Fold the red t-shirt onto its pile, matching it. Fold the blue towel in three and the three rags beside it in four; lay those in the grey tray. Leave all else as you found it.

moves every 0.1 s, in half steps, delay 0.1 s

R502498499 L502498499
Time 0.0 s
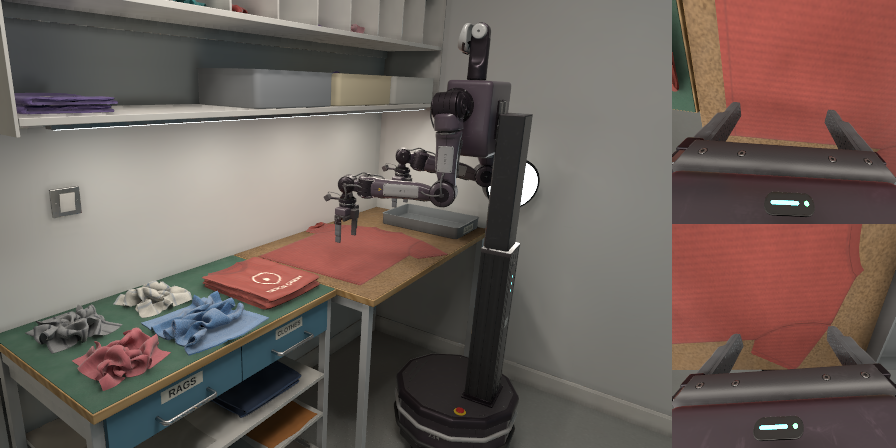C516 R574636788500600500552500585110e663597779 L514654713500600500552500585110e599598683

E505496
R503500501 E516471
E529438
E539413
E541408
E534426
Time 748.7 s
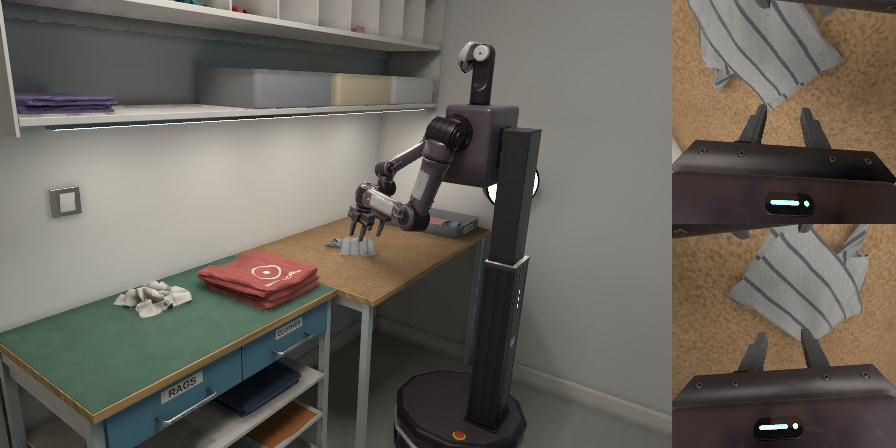C516 R545664767483597517433476570043e610565797 L524664747483597516567524430043e570616659

R501504477495528496500 L480502500494530495500
R501504477495528496500 L482502498494528495500
R499504478494530495500 L483504500494528495500
R498508480492530496500 L485508503492528496500
R499514481492528496500 L487512507492528499500
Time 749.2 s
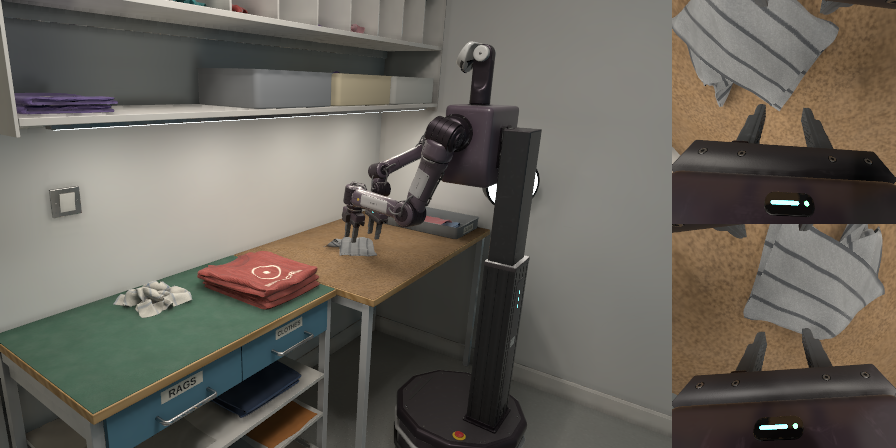C516 R544665761493599515455483588046e606570791 L518665747492599514546516412046e568614668

R498516480492528499500 L490514507492528499500
R498516480492528499500 L490514507490528497500
R496514481492528499500 L490514507490528497500
R496514481490528497500e489508478 L490514507493528497500
R497512482492524499500 L492512506493524497500
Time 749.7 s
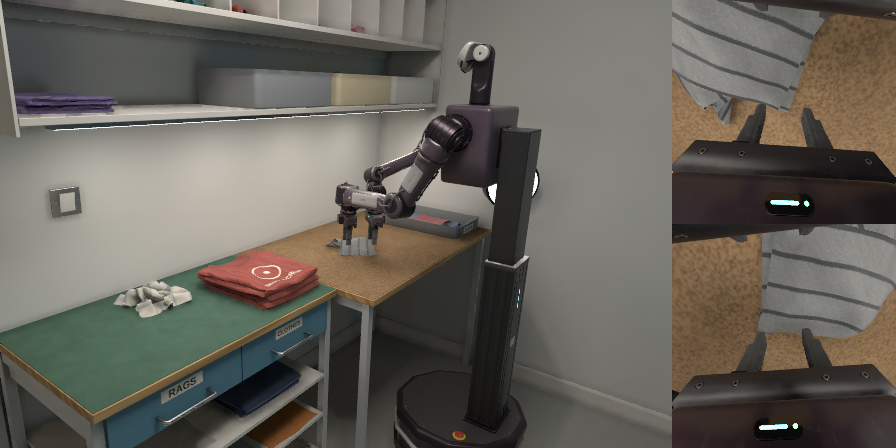C516 R543670755498600508480492598046e604574785 L515670749498600506520507402046e560608674

R497510485494520499500 L494508505493520497500
R499508488496516498500 L498506504494516499500
R501504492497510500500 L500502503497510500500
L500500500
hold
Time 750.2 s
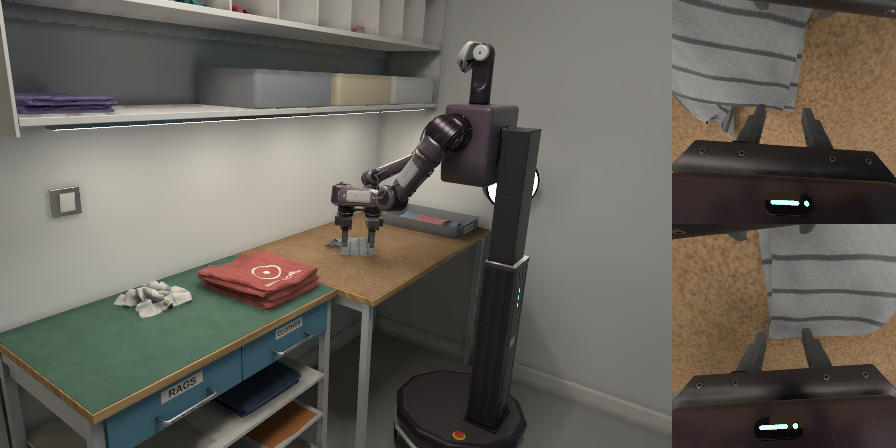C516 R542673752500600504496496600046e602576782 L513672751500600502505502400046e554603678

R503498500500500500500
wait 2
R502502499 L503502500
R502508499 L503508500
R502514499 L502514499
R502518499 L503518498500502500500
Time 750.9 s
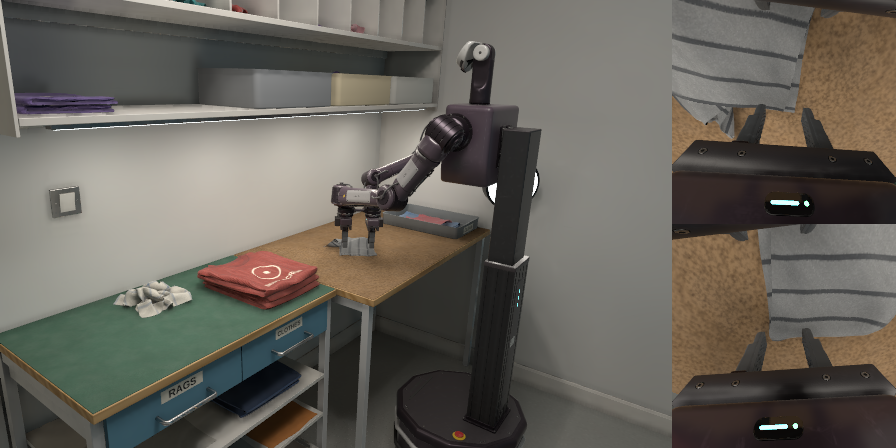C516 R542674752500600504496496600046e602577782 L513674751500600502505502400046e553603678

R504522499 L503522500
R504524499 L503524500
R502522499 L502520499
R502518499 L503516498
R502512499 L503512498
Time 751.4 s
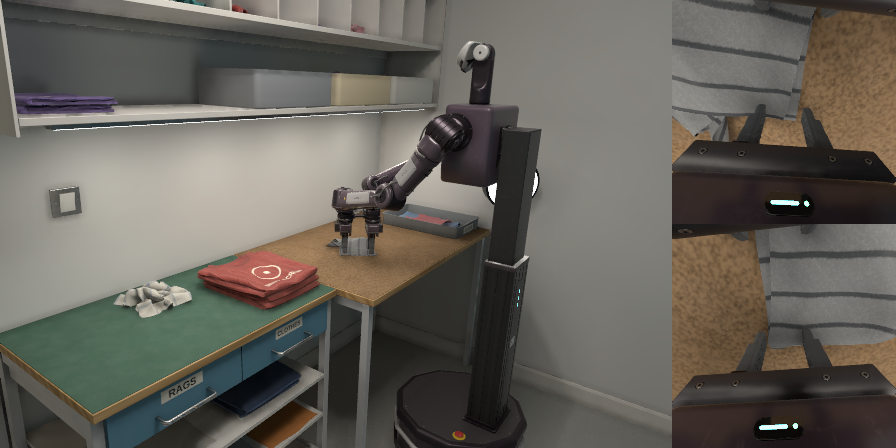C516 R542680752500600504496496600046e602579779 L513680751500600502505502400046e552602678

R502508499 L503508498
L503502500
R504500499
hold
hold
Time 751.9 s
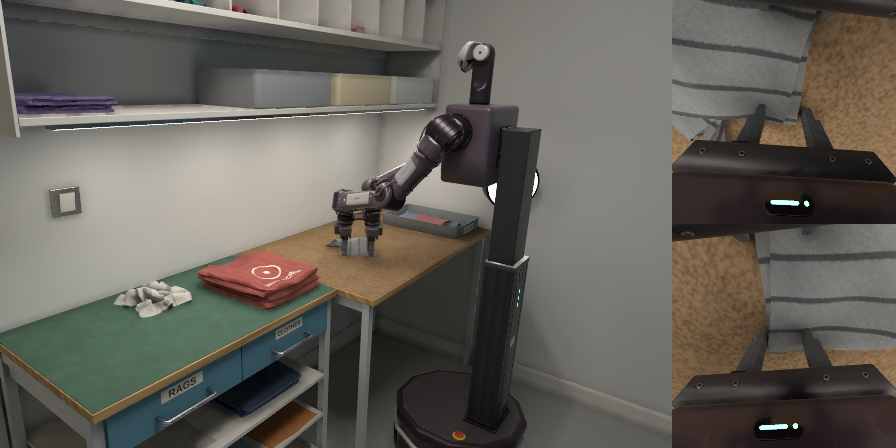C516 R542682752500600504496496600046e602580778 L513682751500600502504502400046e551602678

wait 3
R503498500 L504496499
hold
L503498498
hold
hold
R503502500 L502502499
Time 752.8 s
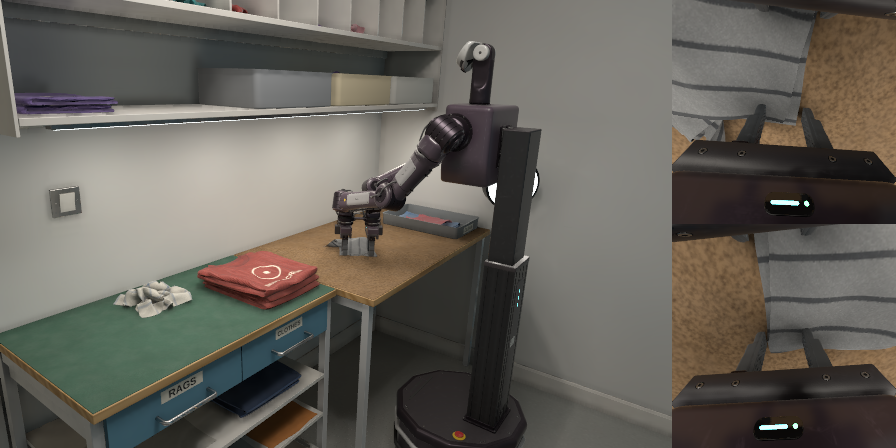C516 R542682752500600504496496600046e602580778 L514682751500600502505502400046e552602678

R503508500 L502510499
R504510499 L502514499
R504508499 L502514499
R503510500 L500516497500500500503
L500514497497500500503
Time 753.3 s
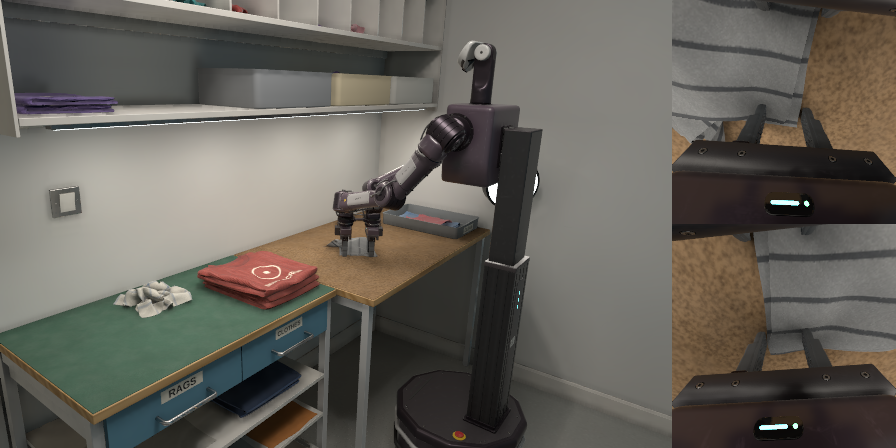C516 R542683752500600504496496600045e602581777 L513683751500600503504503400045e551601678

R503512500 L502512496497498500500
hold
R503512500500500500496 L502510499497500500496
R502512503 L501510502
R504510505503502500492 L502510499497500500495
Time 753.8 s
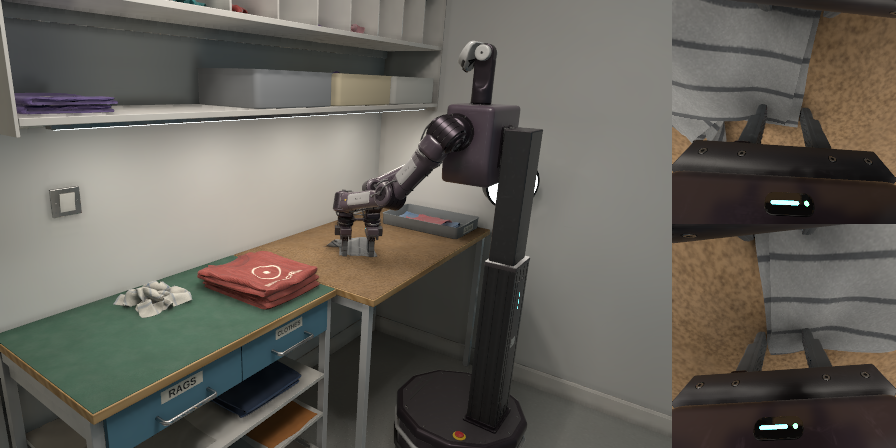C516 R542683752500600502495498600045e602581777 L513683752499600503504503400043e551601678

R503510508 L501512502
R504510512503500500493 L502510499499498498496
L501510502
R505510514504500499495 L501512502497500500494
R503510515507500500500 L502512503500500500500
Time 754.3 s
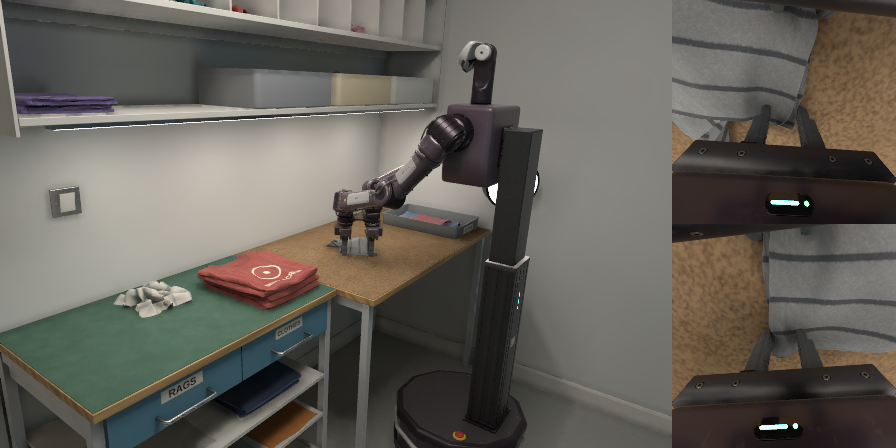C516 R541683753500600503496497600028e602581777 L513683753500600504505504400029e551601679

R504510512506500501495 L503512500500498500496
R503512515506500501500 L501512502500500500500
R503510515507500500494 L503512500500500500495
R505510516 L502512503503498500500
R504510512506502501496 L503512500502498499495
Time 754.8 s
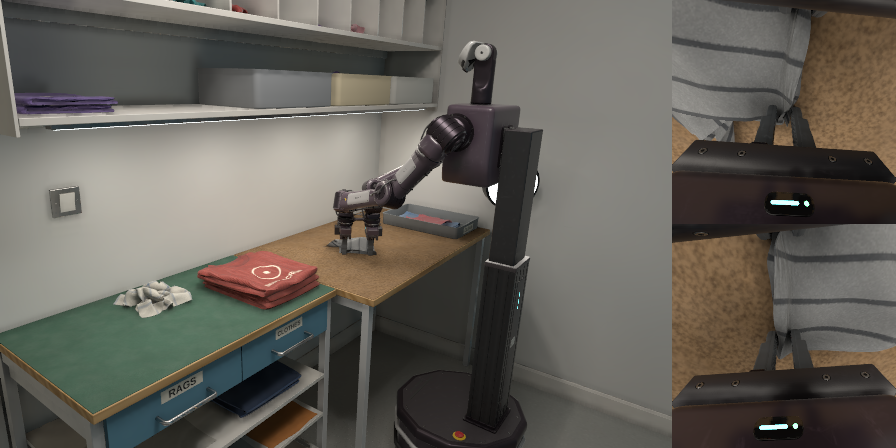C516 R541683754500600506495494600017e602581777 L513683755499600506504506400019e551601680

R505510514506502501500 L502514503502500499500
R505510514504500499495 L503514500502500499496
R505510516 L502512503
R505510516502500499496 L502514503497500500496
R504512519 L502514503
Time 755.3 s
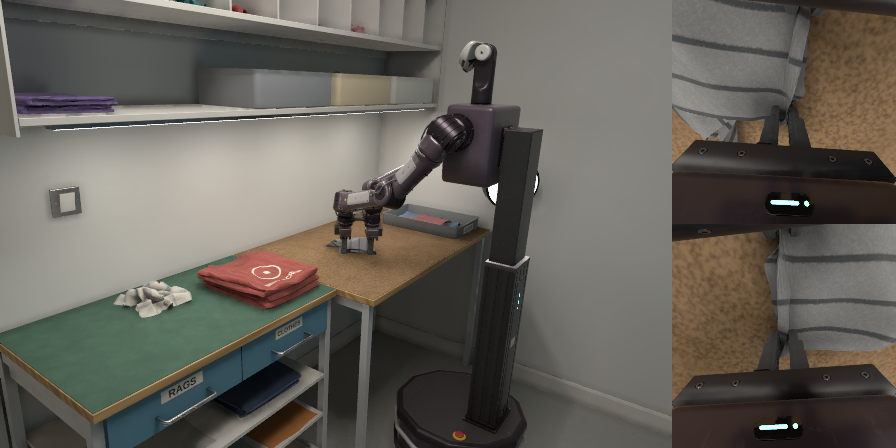C516 R541683755500600508495492600010e602581777 L513683756500600509505509401009e551601679

R505512516 L504514505500500500497
R505510516 L502512506
R505510516502502499496 L504512505499500498497
hold
R505512511 L504512502500500500497
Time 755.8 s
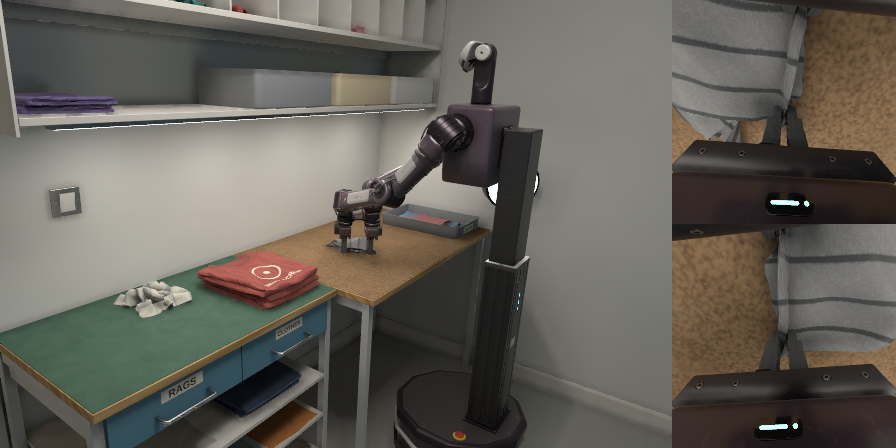C516 R541683757500600508496492600009e602580777 L513683757500600508505508400007e550600681

hold
R507510510
hold
hold
R505500511502500499500 L504502499
R505490511504500499500 L505490496500498500500
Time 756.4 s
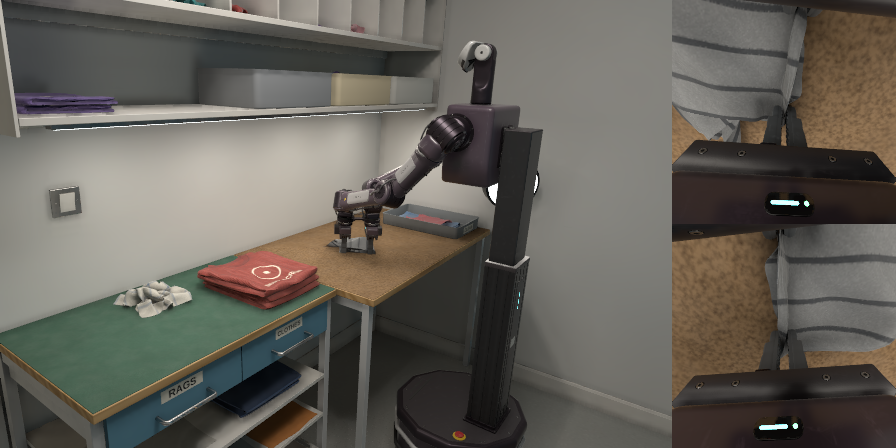C516 R541683757500600509496491600009e602580778 L513683757500600509505509400004e550600681

R505472506503498500500 L505474494
R506458501503496500497 L506458491503496500500
R505454506510492500500 L504452495510492503497
R501456514516488501500 L502456499514488502500
R495460521517484503497 L500460503517484503500
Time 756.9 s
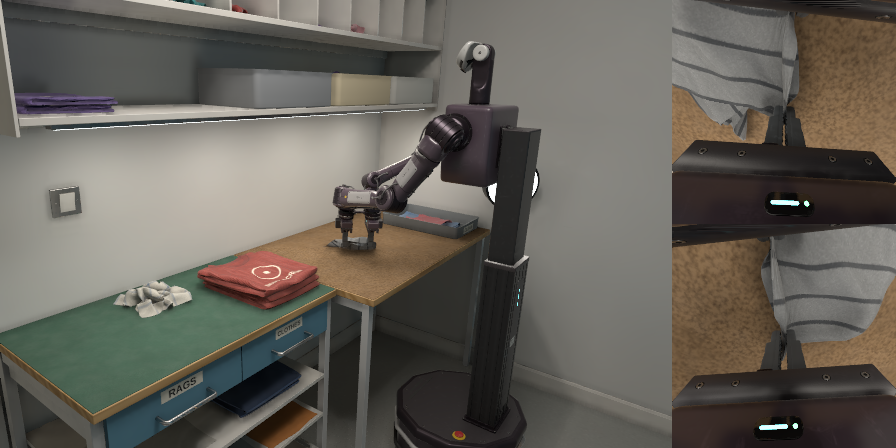C516 R541674760499599515491485598006e602577782 L514675757498599513509513401003e553604676

R493464525517482503500 L497462507518482504500
R497464527518482502500 L497462510520482503500
R496462525520482503500 L499462508520484503500
R495464524519484506500 L497464507518484504500
R494464522519484506500 L497464507519484506500
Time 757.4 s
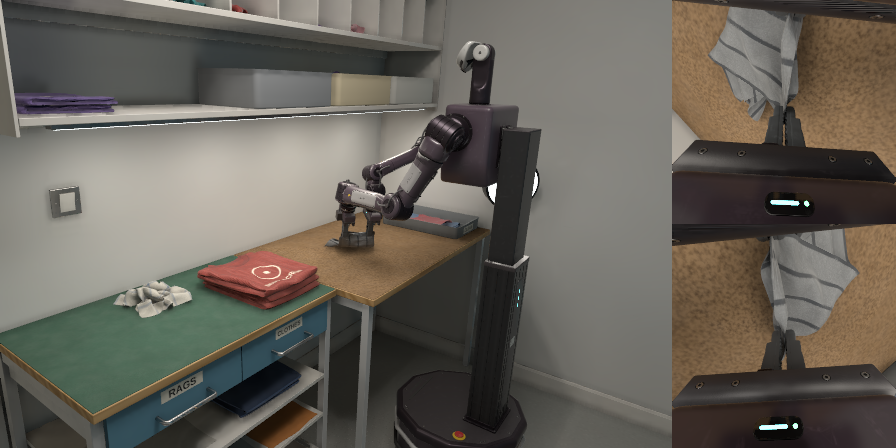C516 R539664766492595531476468592005e601571784 L513664758492595530524531408003e557609669

R491464521519484506500 L496464508519484509500
R489464523520486508500 L494464509519484509500
R488464524519486509500 L491466509519484509500
R488464521519484509500e495474506 L491464509519486509500
R488464521519484509500 L493464507520486510500
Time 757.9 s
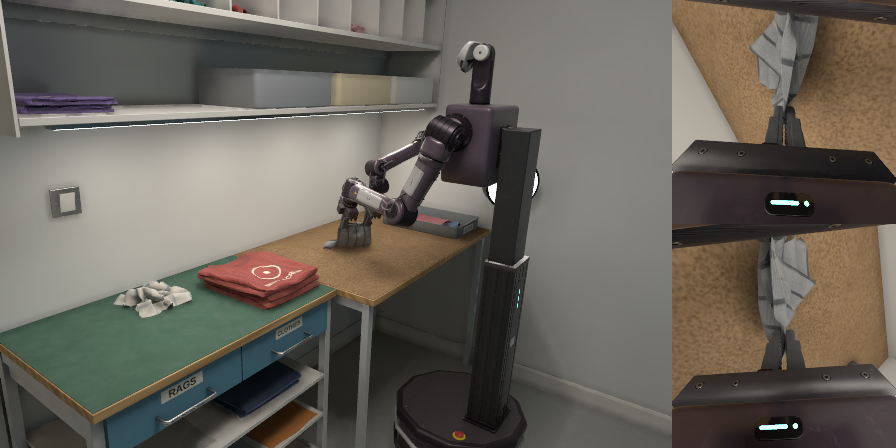C516 R536654773480587545466451580005e600566787 L510655761480588544534548419003e560611660

R488464521519486509500 L495464506520484510500
R488464521519486509500 L495464506519486509500e500504473
R487462519520484510500 L493462507519486509500e499502478
R485458521520486510500 L491458509518486512500
R484452522518488512500 L490452510518486512500
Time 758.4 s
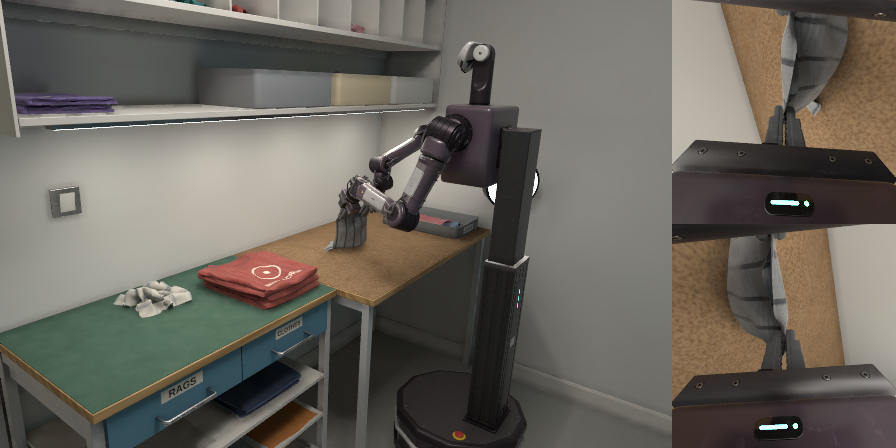C516 R531644778465576556460434564005e600559789 L508644763466576555540565435003e560612651

R482448520518486512500 L489446508517486513500
R481442518518486512500 L487442509517486513500
R483440517517488513500e503464510 L487442509517488513500
R483442517517488513500e503460510 L489440508518488514500
R481442518515488511500 L489440508515488514500e476486498
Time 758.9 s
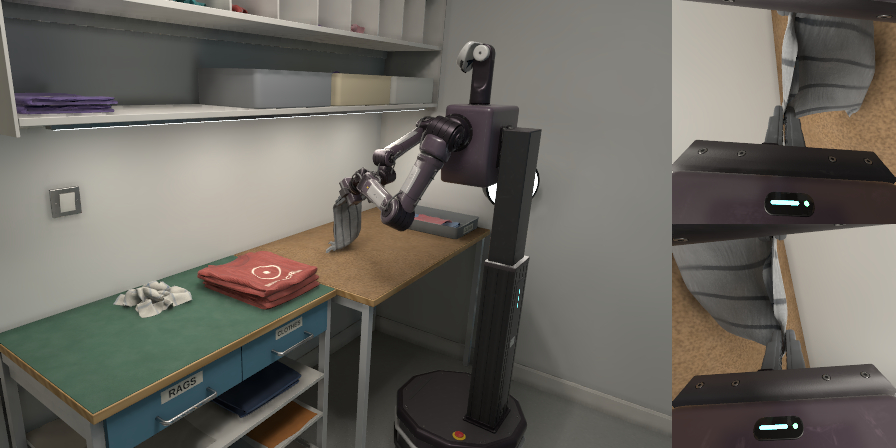C516 R526629784450561562462421547005e601551792 L504629766451562561539578451003e555610646

R482440516514488512500 L487442507514488512500e476490505
R482440513511490509500 L487442507513490511500e479492508
R483440510509494509500 L486438505509492509500
R483442507507494507500 L487440502506494508500
R485442506506494505500 L487444502506494505500
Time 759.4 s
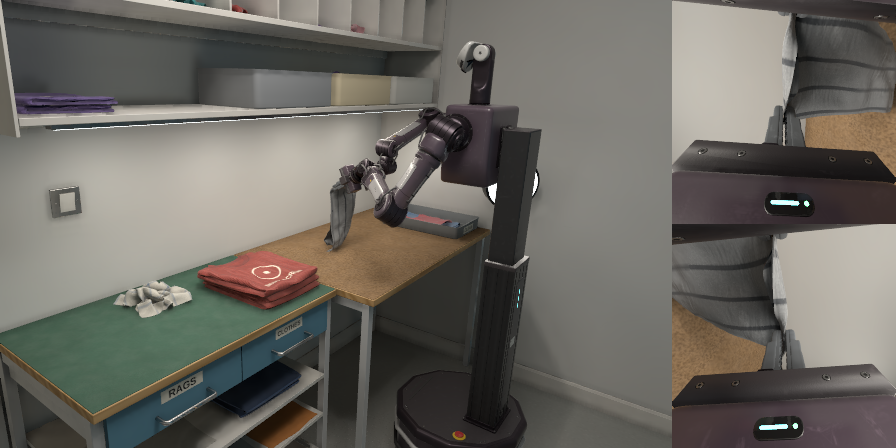C516 R520613788440549563465413535005e603542795 L500613768440550562535587464003e549607646

R486448505506496505500 L490450503506494505500
R489456505506496505500e506474501 L492456503504496505500
R492468503e504478499 L494466502504496505500
R496478501501498502500e504482499 L497478500
R500488500 L499488498
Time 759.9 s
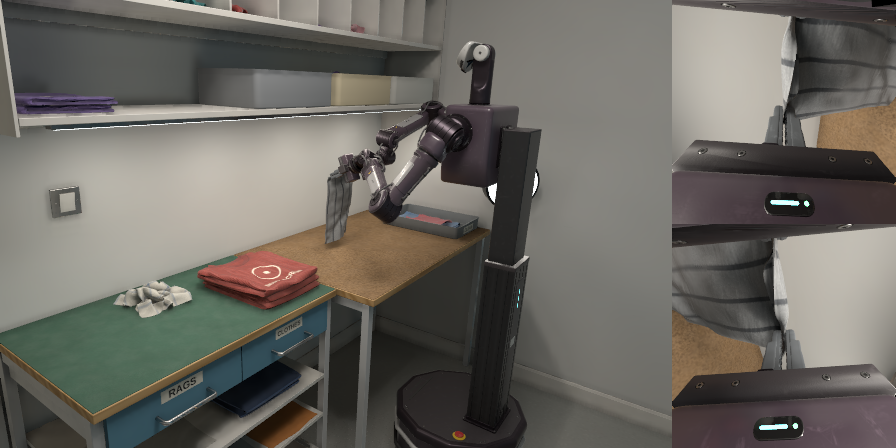C516 R516602789436544562467410530005e605535796 L497602769435545561532589469003e545604649

R502496499501500502500
R504500499
hold
hold
hold
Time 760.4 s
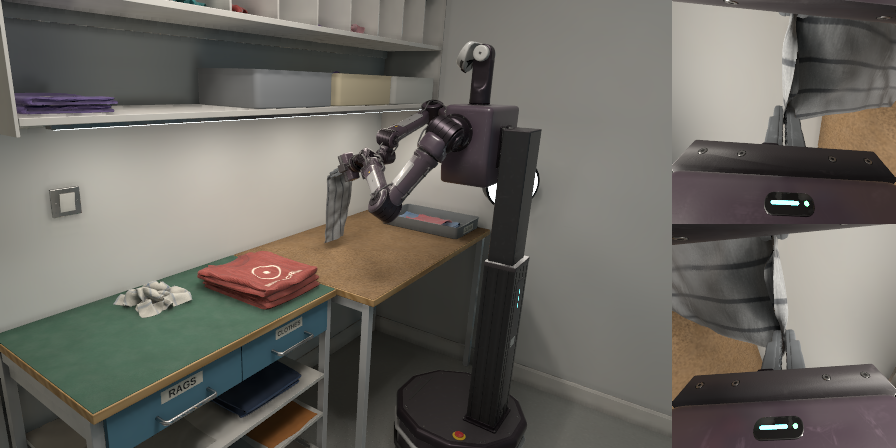C516 R516601789435544562468410530005e605534796 L497601769435545561532589469003e545604649

hold
hold
hold
hold
hold
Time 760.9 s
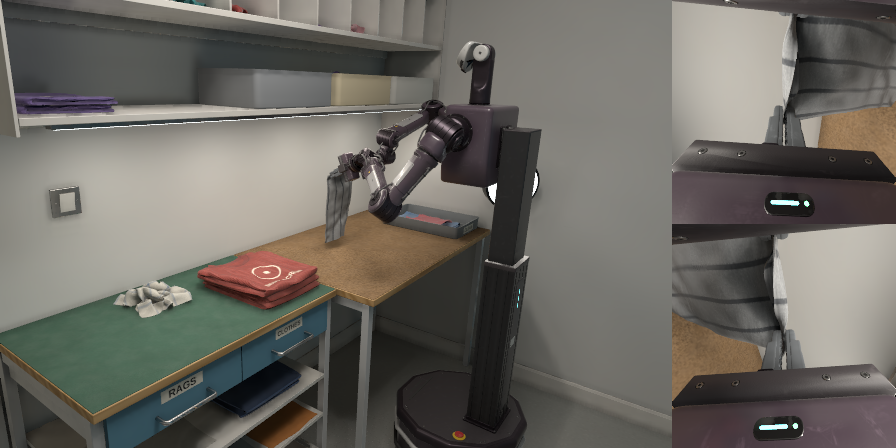C516 R516601789435544562468410530005e605534796 L497601769435545561532589469003e545604649

hold
hold
hold
hold
hold
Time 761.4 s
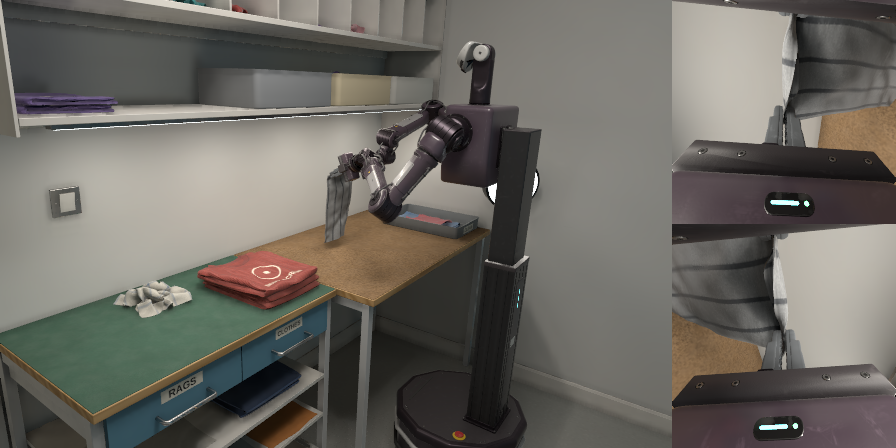C516 R516601789435544562468410530005e605534796 L497601769435545561532589469003e545604649

hold
hold
R504498495500502500500 L502498499500502500500
R507498490499506498500 L501498494500506500500
R508500484498512497500 L500498493499512498500
R508500477498514497500e462504461 L499500491496514498500
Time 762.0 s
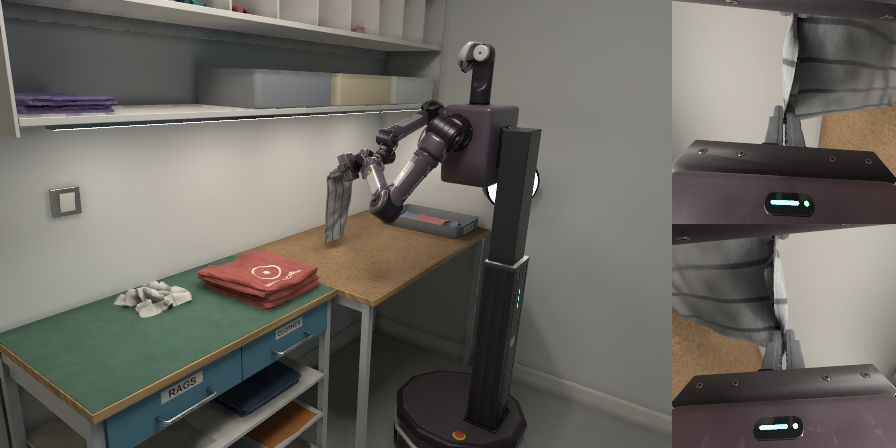C516 R516601789436544563468410531005e604535795 L497601769436545563532589468003e546605649

R507500473496516498500e451454432 L496500488496516498500
R508498474496518498500e451430415 L498500487498518497500
R511498477498518497500e461444419 L499500488496516495500
R512498482498516497500e473462436 L500500490498514497500
R509498489499512498500e483476456 L501500494497510500500e515506517
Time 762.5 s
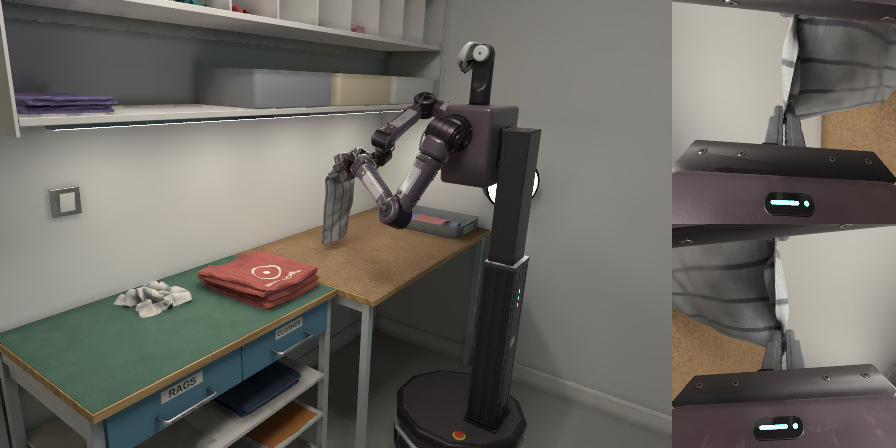C516 R518602782448548570471412538005e593525778 L496602766448549570529587461003e554610650

R508500494499508498500e491490474 L502502496497506500500
Re496496488
hold
L502496499500500500500
L502496499
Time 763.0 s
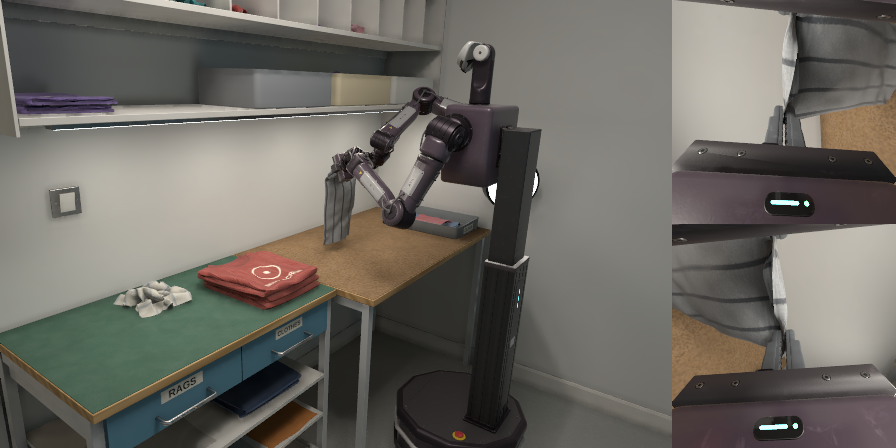C516 R519602780453550573472413541005e590521771 L495602765452550572528586458003e557611652

R504498499
hold
hold
hold
hold
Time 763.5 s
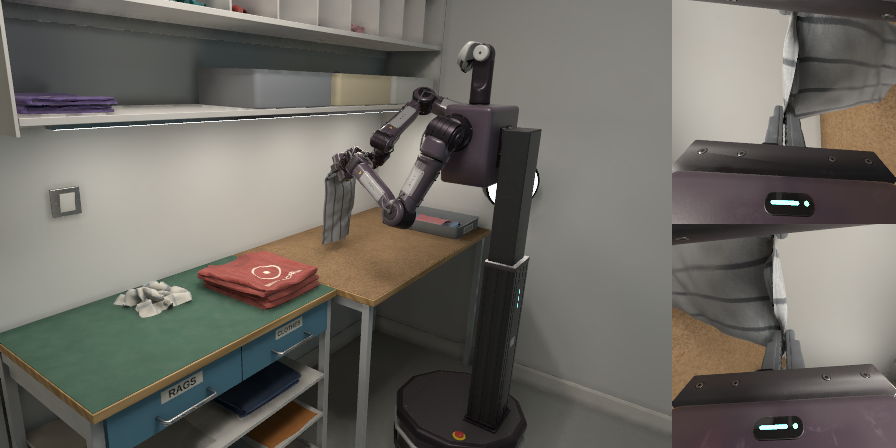C516 R519602780453550573472413541005e590521771 L495602765452551572528586458003e557611652

hold
hold
hold
hold
hold
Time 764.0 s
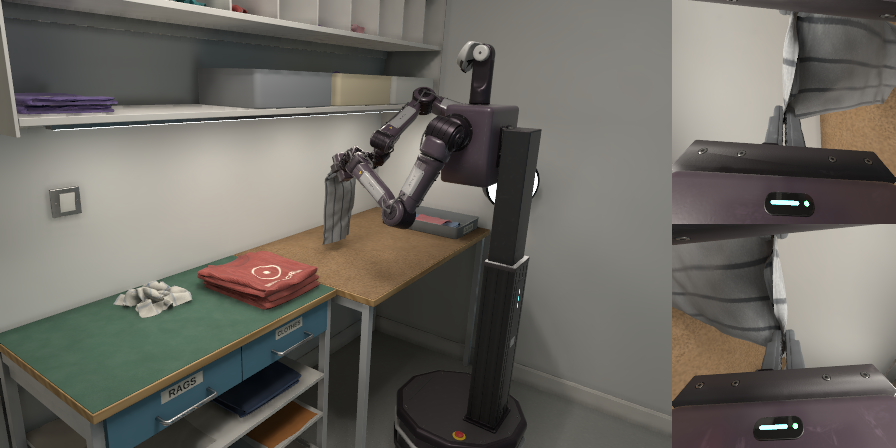C516 R519602780453550573472413541005e590521771 L495602765452551572528586458003e557611652

hold
hold
hold
B501501495
B505505482
B509509466
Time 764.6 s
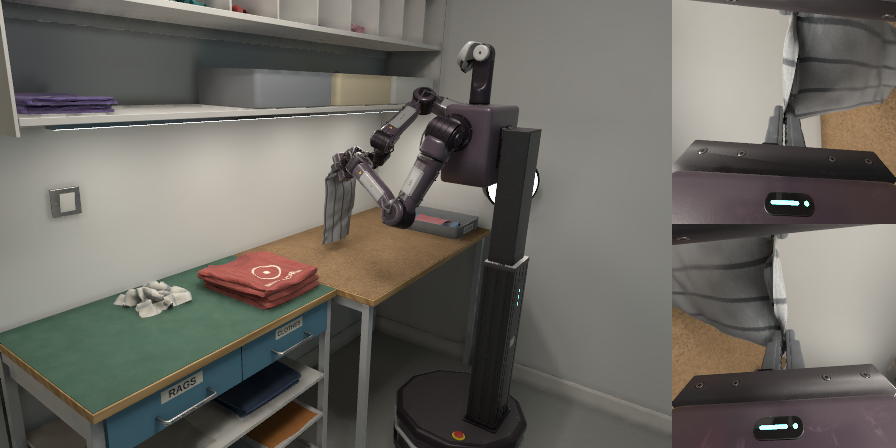C516 R519602781454549573473413541005e590521771 L496602766453550573527586458003e557611653

B514513452
B517516442
B519518435
B519518432
B519518433
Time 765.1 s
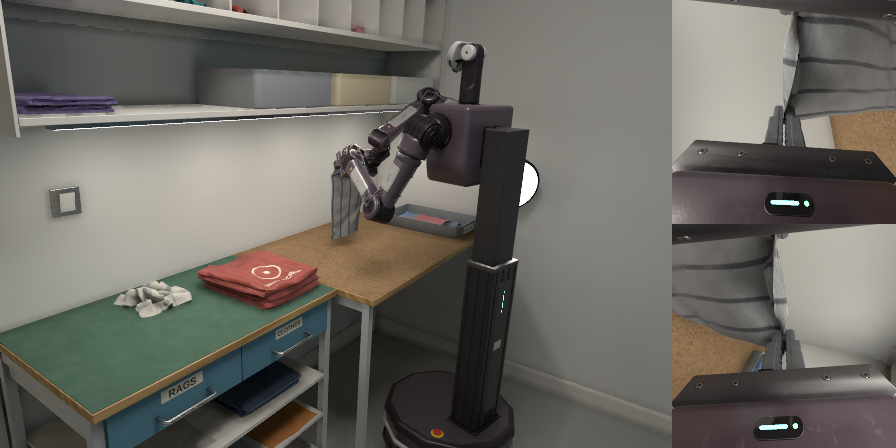C516 R529602803470550581481413546005e597521777 L503602793469551581518586453003e541611667

B518516438
B515514447
B511510460
B507507474
B503503489
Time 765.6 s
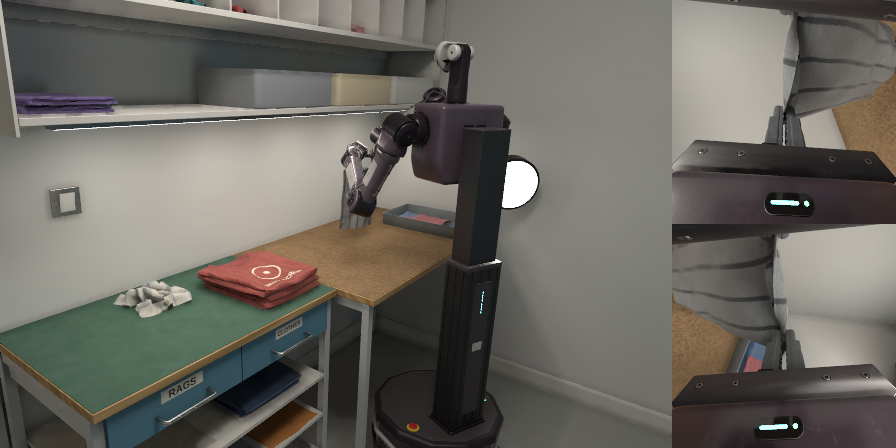C516 R544602822487550586491413549005e605521783 L516602817486551585508586450003e527611688

B500502491
B499503482
B500506466
B501508453
B502510443
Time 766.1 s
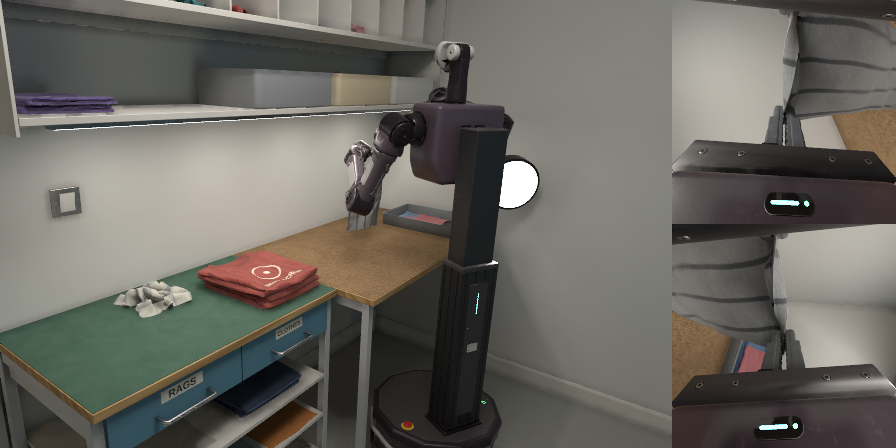C516 R554601825494549587495413549005e610521783 L526602823493550586504586450003e525611693

B502511436
B502512430
B502513428
B502513428
B501512433
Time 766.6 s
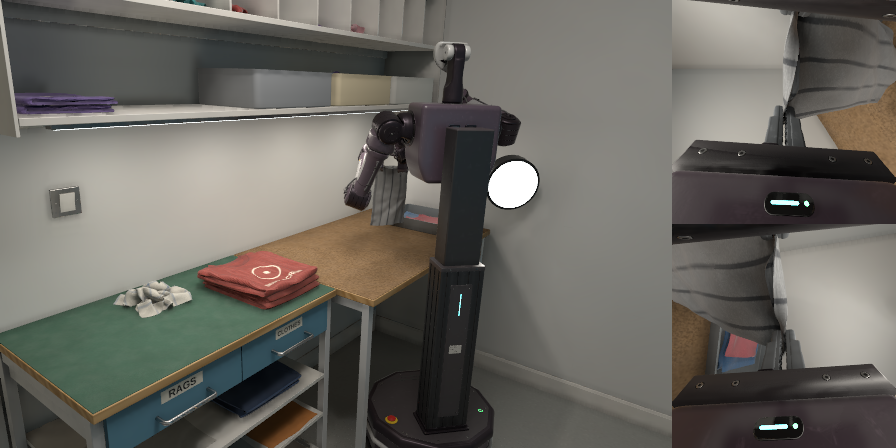C516 R585602834516549585508413549005e628521779 L558602839515550585491586450003e524611713

B501510439
B501508448
L502498498 B501507459
B501505472
B500503486
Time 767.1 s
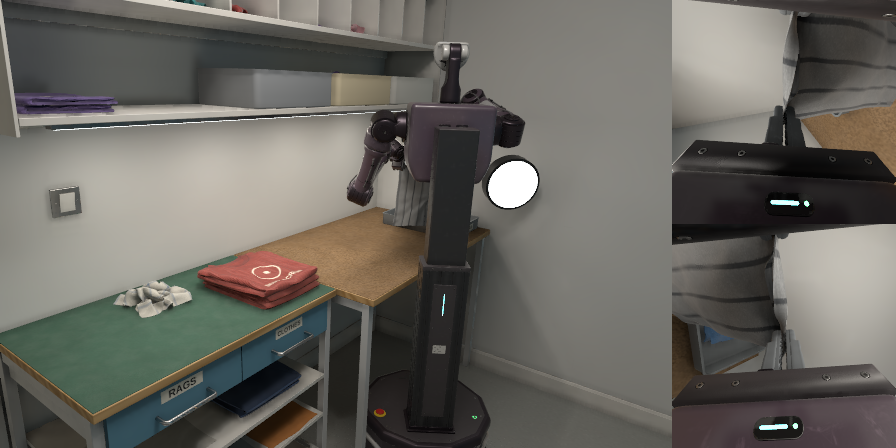C516 R611602835533550580518413546005e643521771 L585602846532551580481586453003e527611730

hold
hold
hold
hold
hold
